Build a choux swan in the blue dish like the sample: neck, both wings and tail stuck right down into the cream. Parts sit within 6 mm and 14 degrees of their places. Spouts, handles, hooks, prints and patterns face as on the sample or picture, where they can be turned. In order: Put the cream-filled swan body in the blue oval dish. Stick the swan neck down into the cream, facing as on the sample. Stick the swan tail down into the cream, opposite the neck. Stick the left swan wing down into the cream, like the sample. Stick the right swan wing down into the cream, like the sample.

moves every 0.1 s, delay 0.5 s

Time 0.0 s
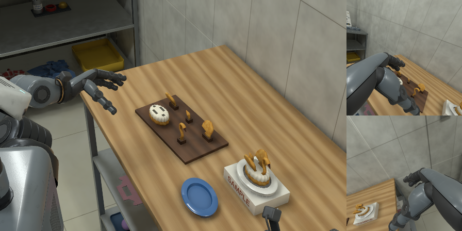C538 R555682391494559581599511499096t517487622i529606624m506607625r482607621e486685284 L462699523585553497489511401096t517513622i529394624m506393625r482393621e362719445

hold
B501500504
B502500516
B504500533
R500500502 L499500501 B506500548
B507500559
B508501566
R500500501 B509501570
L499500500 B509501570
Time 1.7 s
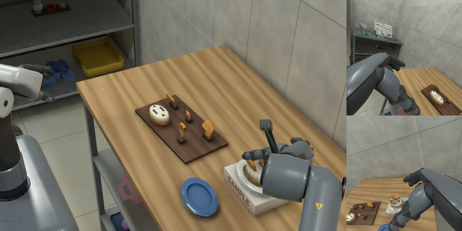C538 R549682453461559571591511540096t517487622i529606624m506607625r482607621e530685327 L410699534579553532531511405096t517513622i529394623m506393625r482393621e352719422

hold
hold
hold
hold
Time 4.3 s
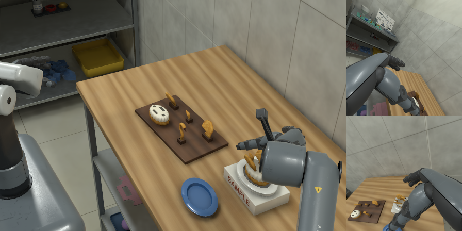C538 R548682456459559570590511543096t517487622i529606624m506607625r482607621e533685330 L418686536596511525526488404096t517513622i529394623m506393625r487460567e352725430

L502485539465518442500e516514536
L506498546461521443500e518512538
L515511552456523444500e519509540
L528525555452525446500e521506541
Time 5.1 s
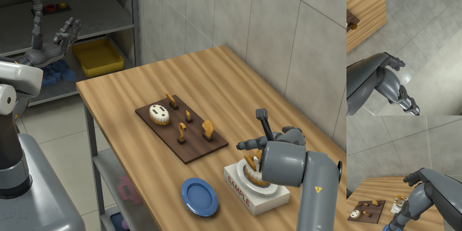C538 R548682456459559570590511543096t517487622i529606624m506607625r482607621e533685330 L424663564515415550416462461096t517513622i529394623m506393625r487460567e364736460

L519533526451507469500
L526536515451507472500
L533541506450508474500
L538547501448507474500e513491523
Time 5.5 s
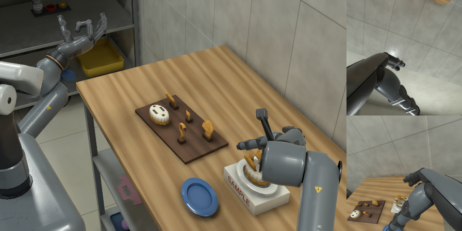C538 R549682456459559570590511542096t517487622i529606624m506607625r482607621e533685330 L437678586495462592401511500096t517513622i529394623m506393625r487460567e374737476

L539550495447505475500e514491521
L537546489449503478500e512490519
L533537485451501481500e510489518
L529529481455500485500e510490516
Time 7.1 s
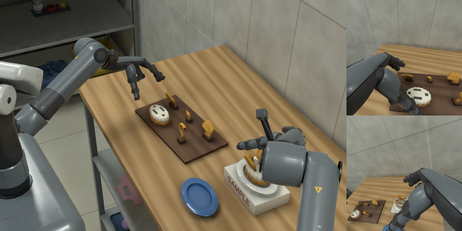C538 R549682456459559570590511543096t517487622i529606624m506607625r482607621e533685330 L481729574552578464442502419096t517513622i529394623m506393625r487460567e390723505

L502504498t500495501i500504501m500505500
L504508497t500490502i499510501m500511500
L504509496t500487502i499511501m500512500
L504509496t500488501i499512500m500512500
L504509496i499510500m500511500
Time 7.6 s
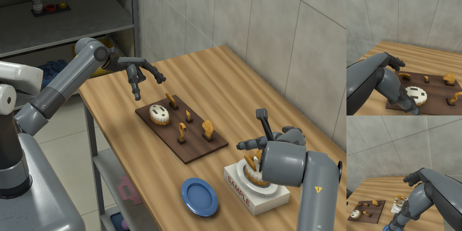C538 R549682456459559570590511543096t517487622i529606624m506607625r482607621e533685330 L481729574552576462442500419096t517513622i529394623m506393625r487460567e390723505

L504509496i500504500m500505500
L504510496501500501500t500497498i500504500m500504500
L505510496t499500500i500504500m500503500
L505511496500500500500t500485501i499511500m500511499r500500498
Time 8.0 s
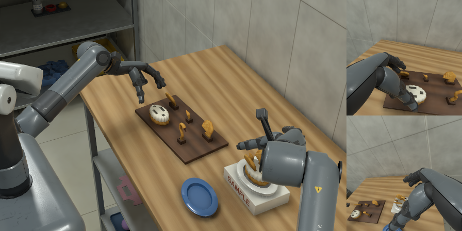C538 R549682456459559570590511543096t517487622i529606624m506607625r482607621e533685330 L483733572552576462442500419078t517501625i528407625m506406625r487460567e390725503

L505513496t500497500i500501500m500501500r500501500
L504515496t501488499i500504500m500504499r500500499
L504516496t500504499i500495500m500495501r500500501
L503515497
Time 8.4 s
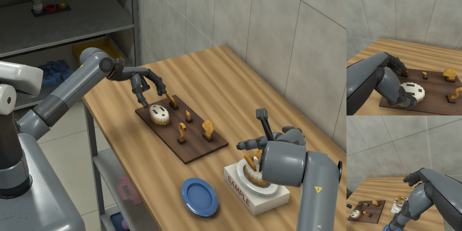C538 R548682456459559570590511543096t517487622i529606624m506607625r482607621e533685330 L485738571552577463442500419065t517495624i527415625m506414625r487460567e390727502

L502513498
L501507499t500503500m500499500
hold
L500500500
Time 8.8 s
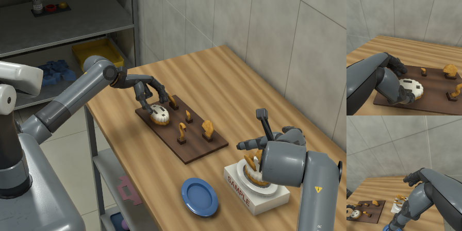C538 R549682456459559570590511543096t517487622i529606624m506607625r482607621e533685330 L487744569552577463442500419052t517486624i527418625m506418624r487460566e391729500

hold
Lt500497500i500502500m500503500
L500501500t500495500i500504500m500505500
L500503500m500505500
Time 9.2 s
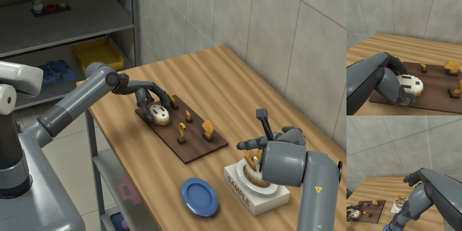C538 R549682456459559570590511543096t517487622i529606624m506607625r482607621e533685330 L488747569552577463442500419061t517492624i527414625m506414625r487460567e392730499

L500504500t500496500i500505500m500505500
L500504500t500496500i500505500m500506500
Lt500501500i500505500m500500499
Li500505500
Li499505500
Li499506500
Lt500498500i500501500
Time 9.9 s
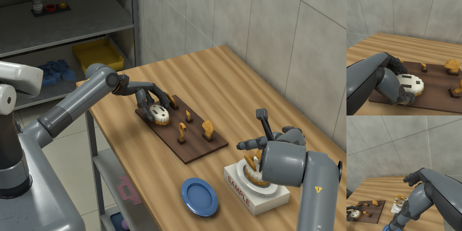C538 R548682456459559570590511543096t517487622i529606624m506607625r482607621e533685330 L488749569552577463442500419051t517488624i527420625m506420625r487460567e392730498

Lt500494499i500501499m500502500r500500498
L500498499r500500497
L500491497i500502499m500502500
L500484493500501500500t500496500i500504500m500502500r500500497
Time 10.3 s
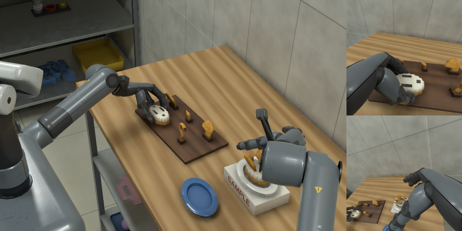C538 R549682456459559570590511543096t517487622i529606624m506607625r482607621e533685330 L488749569552577463442500419051t517490624i526426625m506419624r487460567e392730498

L501483482500502500500r500499498
L502485471500503500500r500499498
L503489463499504500500t501496500
L503493458499505500500
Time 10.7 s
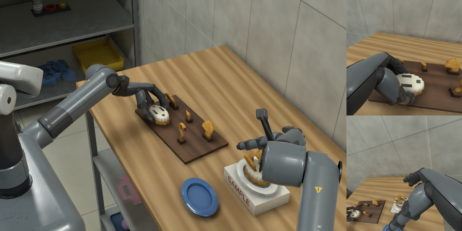C538 R549682456459559570590511543096t517487622i529606624m506607625r482607621e533685330 L488748568552577463442500419048t517487623i526425624m506420624r487460564e391730498

L504496454500505500500
L505497452500505500500
L507498452500506500500
L510499452499506500500
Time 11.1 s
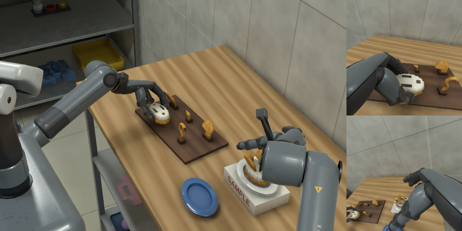C538 R548682456459559570590511543096t517487622i529606624m506607625r482607621e533685330 L488741557550577461439500421047t516487623i526426625m506421624r487459562e387731495

L514499453499505500500
L517499454500505500500t501495500i500503500m500502500
L521498455500506500500
L524499455499506500500
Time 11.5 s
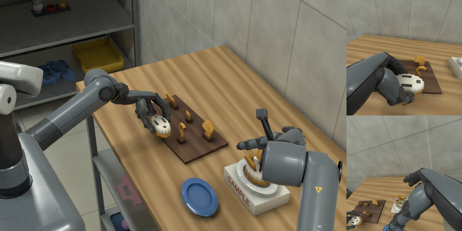C538 R548682456459559570590511543096t517487622i529606624m506607625r482607621e533685330 L490740538548577458434500425047t517487623i526426625m506421624r487459562e382735488

L526499458499506500500
L527499460500505500500
L527501462500505500500
L525504464500505499500
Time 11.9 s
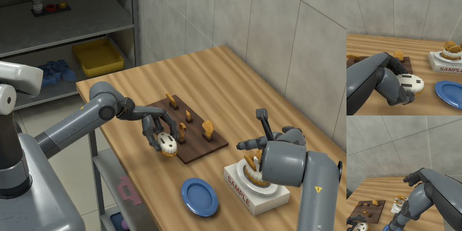C538 R548682456459559570590511543096t517487622i529606624m506607625r482607621e533685330 L496739517544577454428500431046t517486623i526426625m506422624r487459562e383738484

L521508471500504499500
L516511477500503500500
L510511486
L504510495
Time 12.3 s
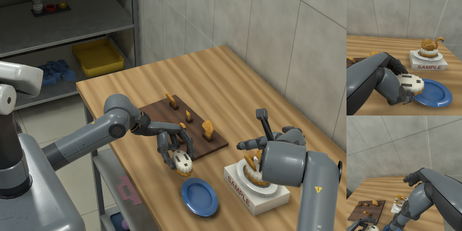C538 R549682456459559570590511543096t517487622i529606624m506607625r482607621e533685330 L508739498540577450422500437045t517486624i526427625m506422624r487459561e391740483

L501507498
hold
hold
hold
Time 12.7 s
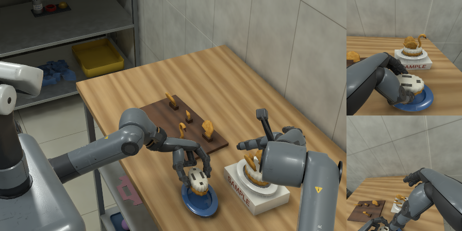C538 R549682456459559570590511543096t517487622i529606624m506607625r482607621e533685330 L516742486537577448419500442045t517486624i526427625m506422624r487459562e396742481

L498503501500500499500
L497506501500500498500
L498507501
L499507500500500499500t499497500i500503499
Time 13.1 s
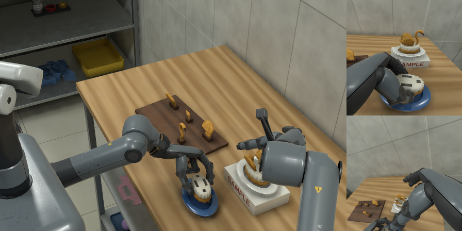C538 R549682456459559570590511543096t517487622i529606624m506607625r482607621e533685330 L517745485538577448419500441045t517486624i526427625m506422624r487459561e396743480

L500507500
L500506500
hold
L499501500
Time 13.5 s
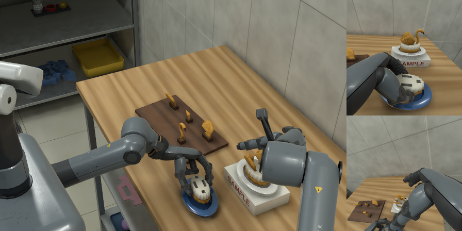C538 R548682456459559570590511543096t517487622i529606624m506607625r482607621e533685330 L516747486539576448419501441045t517486624i526427625m506422624r487459561e394743479

hold
hold
Lt501497500i500501500
Lt500499500
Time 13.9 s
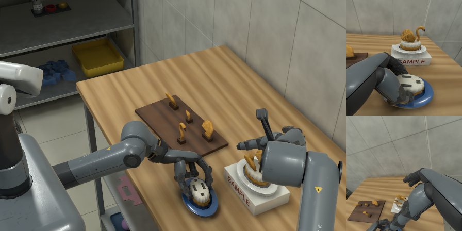C538 R549682456459559570590511543096t517487622i529606624m506607625r482607621e533685330 L516749486539576448419502442045t516486624i526428624m506422624r487459561e393743478

Lt500501500i500499500m500499500
Lt500502500i500499500m500498500
Lt500502500i500498500m500497500
Lt500503500i500497500m500497500
Lt500505500i501493500m500494500r500500501
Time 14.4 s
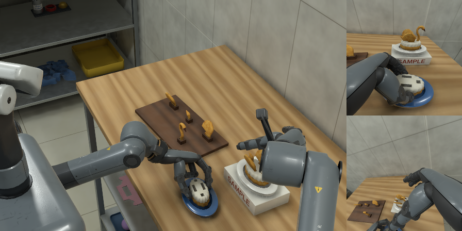C538 R549682456459559570590511543096t517487622i529606624m506607625r482607621e533685330 L516749486539576448419502442045t516486624i526427625m506422624r487459562e393743478

Li501491500m500492500r500501503
Lt500502500i501492500m500493500r500501504
Lm500495500
L500498500r500500502
L499491502
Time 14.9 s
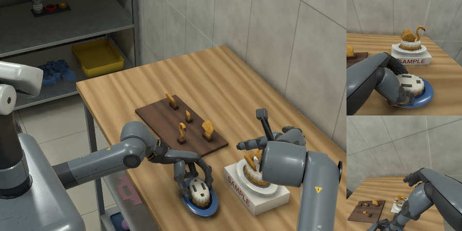C538 R548682456459559570590511543096t517487622i529606624m506607625r482607621e533685330 L516749486539576448419502442051t516489624i526424625m506420624r487459562e393743478

L499482504t501500500m500502500r500500501
L498474507m500504500
L496470511499500500500
L494470517499499501500
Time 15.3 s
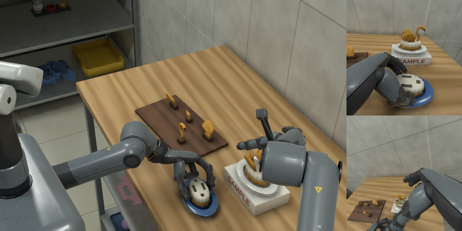C538 R549682456459559570590511543096t517487622i529606624m506607625r482607621e533685330 L516749486539576448419502442062t516492624i527415625m506411624r487460566e393743478

L492470523499498502500
L490474531498497502500
L489479538498496502500
L487484544497496503500
